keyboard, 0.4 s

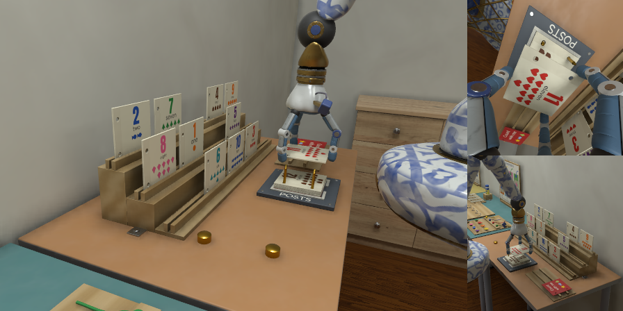R 164 216 709, 0 100 1, -93 0 37, 111, tips 0 -64 148, 56 30 147, -56 30 147. Base. Camera 301, 1 31 95, 100 -5 0

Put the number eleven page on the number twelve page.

> a1 s3 x15 middle 2 0 0
